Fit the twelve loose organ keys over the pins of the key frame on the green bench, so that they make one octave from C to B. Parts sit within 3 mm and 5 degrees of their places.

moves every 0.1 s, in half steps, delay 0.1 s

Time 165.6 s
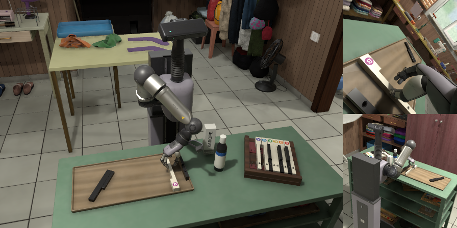C534 R502724485500600500404500473020t512523604i520556606m505556606r492534555e474641530

R501530502
R501518502
hold
hold
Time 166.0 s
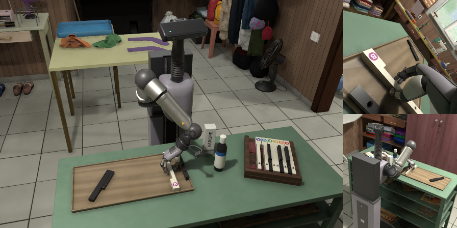C534 R502729485500600501404500473020t512523604i520556606m505556606r492534555e474643528

hold
hold
Rt500505500i500494500m500494500
hold
Rt500505500i500494500m500494500
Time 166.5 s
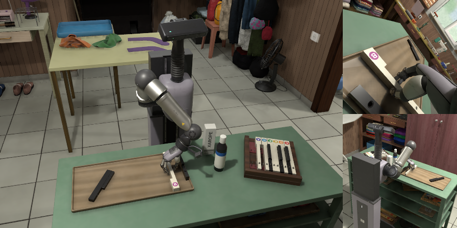C534 R502729485500600501404500473013t512526605i520552606m505552606r492534555e474643528

Ri500494500m500494499
Rt501504499i499497499m500497499
Rt501510497i499495498m500496498r500500499
Rt502517494i498494497m499494496r500500497
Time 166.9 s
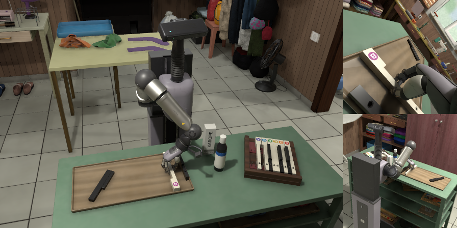C534 R502729485500600501404500473011t512526605i520549606m505550606r492534555e474643528

Rt502517494i498493497m499493496
R501492502t502517494i498492497m499492496
R501480502i499491497r500500498
R501462502r500500498
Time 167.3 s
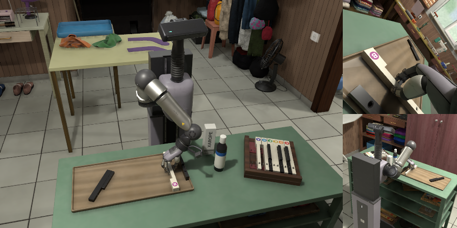C534 R502729485500600501404500473009t512528604i520550605m505550605r492534552e474643528

R501440502r500500498
R501430502e483478524
R501428502r500500498e483480524
R500442503e485484517
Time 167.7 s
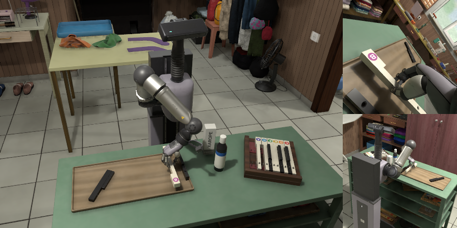C534 R502719485500600501404500473009t512528604i521549606m505550605r492534550e472639532

Re491490511
Rm500492497r500501498
hold
hold
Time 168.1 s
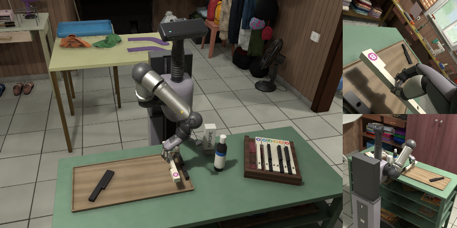C534 R502715486500600501404500473009t512528604i521549606m505550606r492535548e471638533

hold
R511486495498498501500r500501499
R521476485498492501500
R548464464498472501500
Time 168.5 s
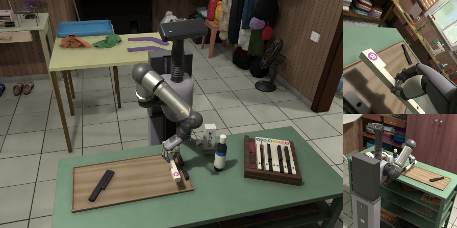C534 R503713485500600500404500472009t512528604i521549606m505550606r492535547e472638533

R575458447500450500500
R606456436500424500500e539516485
R630458434498406501500e541520481
R649462440498394501500e544524479
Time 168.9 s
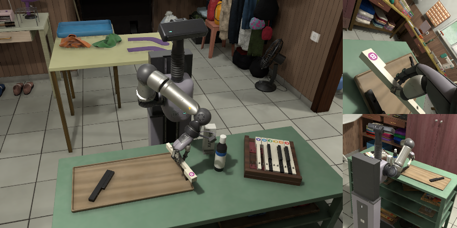C534 R517707475499600501420500440009t512528604i521549606m505550606r492536547e478640532

R661464451497388500500e545526481
R672468470497384500500e546528482
R677472489497384500500e546532482
R679480512497384500500e545532484
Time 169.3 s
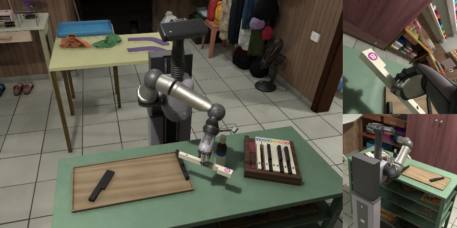C534 R544702469499600500470500405009t512528604i521549606m505550606r492536547e486645528

R677488533496384498500e542534483
R668496559498382497500e536534485
R656504581498382497500e530536484
R641514601499384498500e523538481
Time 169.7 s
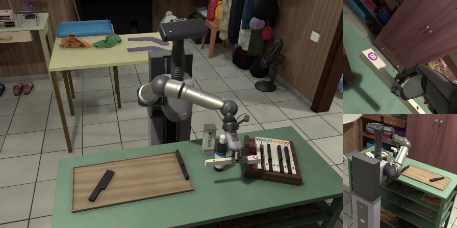C534 R571701476500600499533499406009t512528604i521549606m505550606r492536547e492650526

R626522617499384498500e520542476
R606532631500384497500e515546473
R587540639500388497500e512552472
R566548637500400497500
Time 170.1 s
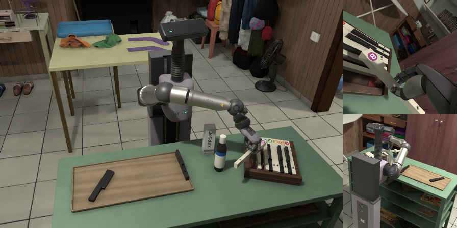C534 R589706495500600499583499444009t512528604i521549606m505550606r492536547e496657522

R548550625500416497500
R529544597500442497500
R515536567500466497500
R506524537502484499500
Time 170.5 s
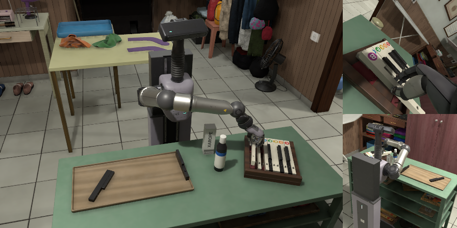C534 R595714512502600499598498479009t512528604i521549606m505550606r492536547e497663520

R503512518
hold
hold
hold
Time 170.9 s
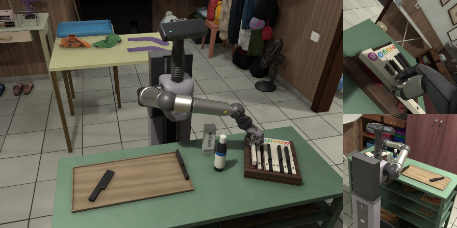C534 R596716514502600500598498481009t512528604i521549606m505550606r492536547e498664520

hold
hold
hold
R498498501
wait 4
R500502503499500498500
R498508504498500497500
R496512505
R498512504
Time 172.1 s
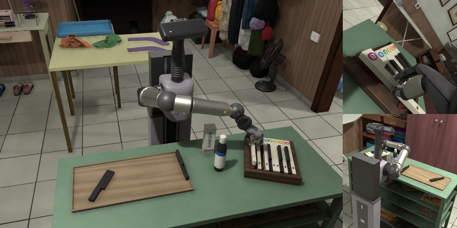C534 R595716514503600500598497481009t512528604i521549606m505550606r492536547e497664519

R500512503
R501512502
R501514502
R501514502
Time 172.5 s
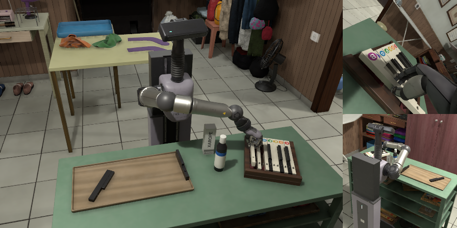C534 R595719514503600499598497481009t512528604i521549606m505550606r492536547e497664519

R501514502500502500500
R501514502500504500500
R501514502e503508498
R502512499502504499500
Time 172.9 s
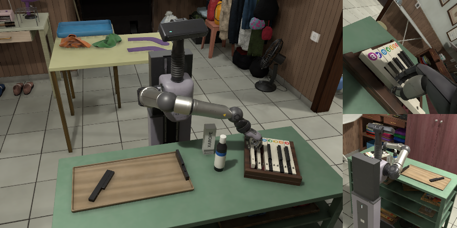C534 R596721514503600499598497480009t512528604i521549606m505550606r492536547e498664519

R502512499
R500510500503502498500
R500508500
hold
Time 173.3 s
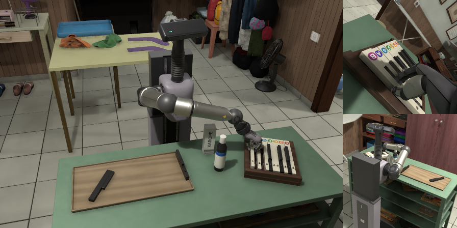C534 R596724514504600501598496479009t512528604i521549606m505550606r492536547e498666519

hold
R500500503
hold
hold
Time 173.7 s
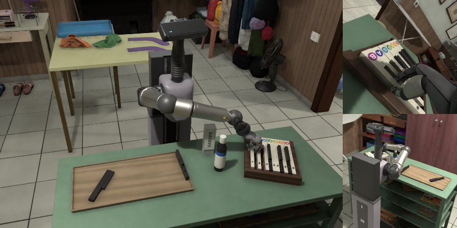C534 R596724514504600501598496479009t512528604i521549606m505550606r492536547e498666518

Rt501515495r500501500
R500500500t501507498i499496499m500496499
R500498500t500499500i500501500m500501500r500499500
R501486502t500498500i500502500m500502500r500499500
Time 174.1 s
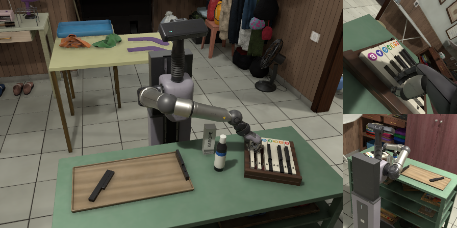C534 R596724514504600501598496479010t512527604i521550606m505550606r492536546e498666518

R498466501t500498500i500503500m500503500
R488436504t500497500i500504500m500504500
R470412506501498502500t500498500i500504500r500500501
R442396511501492502500r500499504e436460499
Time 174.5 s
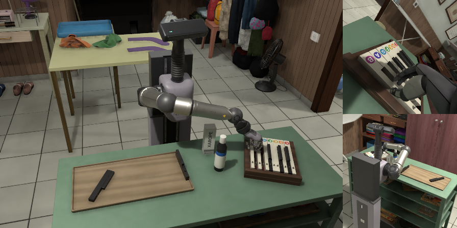C534 R595718514504600501598496479017t512524605i521553606m505554606r492535547e496663519

R413390515500488503500t501500500i499501500e408462494
R388390514498484501500m500500499r500499505e387468491
R373392513498480501500r500499505
R364400507500478503500
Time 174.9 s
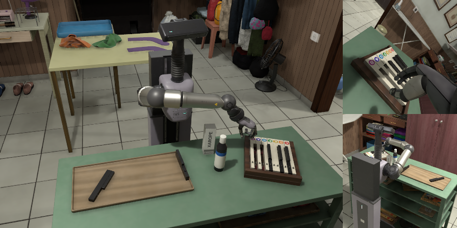C534 R581701516503600501599497485019t513524605i520555606m505555605r492534551e479657518

R357410502500476503500r500500503
R352428494500474503500e371514504
R345448484500474503500e371532504
R343484470501474504500e373552506
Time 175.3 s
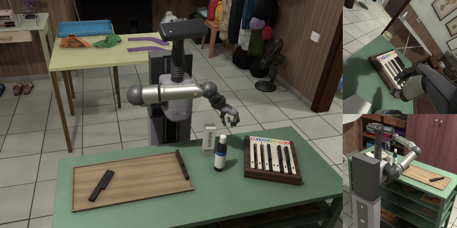C534 R558687516503600501600497498019t513524605i520555606m505555605r492534555e458658518

R347518458501474504500e380564510
R358556450501474504500e392574512
R373584447500474503500e404578516
R389606446500478503500e418576518
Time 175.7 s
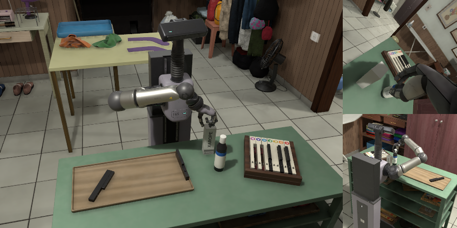C534 R534690509501600501599498512019t513524605i520555606m505555605r492534555e440669520

R403618448500480503500e430574519
R420618456500484503500e447566518
R438610463500488503500
R457588474
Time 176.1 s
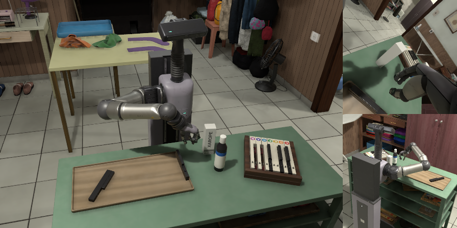C534 R518708500501600501597499523019t513524605i520555606m505555605r492534555e430680523

R474562484498496501500
R487536492
hold
hold
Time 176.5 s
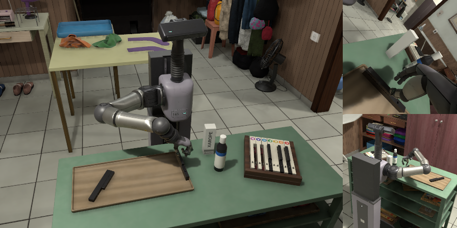C534 R514718497500600500597500525019t513524605i520555606m505555605r492534555e428683524

hold
R501500502
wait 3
R504498502
hold
hold
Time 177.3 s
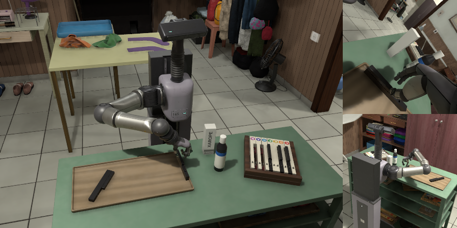C534 R514719497500600500597500525019t513524605i520555606m505555605r492534555e428683524

hold
hold
R501512502
R501524502
R501534502
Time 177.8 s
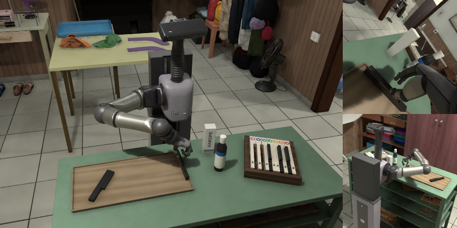C534 R514720497500600500597500525019t513524605i520555606m505555605r492534555e428684524

R501534502
R501530502
R501522502
R501514502
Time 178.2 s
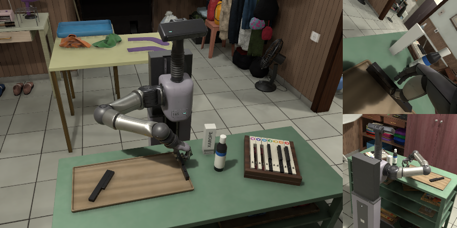C534 R514725497500600500597500525019t513524605i520555606m505555605r492534555e427685524

hold
hold
hold
hold
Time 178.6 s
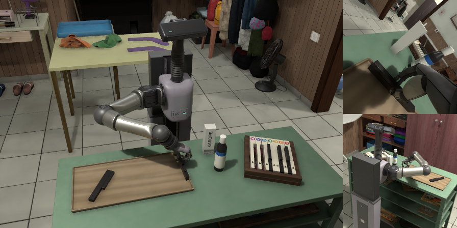C534 R514727497500600500597500525019t513524605i520555606m505555605r492534555e427685524

Rt500505500i500494500m500495500
hold
Rt500505500i500493499m500495500
Rt500505500i500493499m500495500
Rt500503499i500497499m500499499
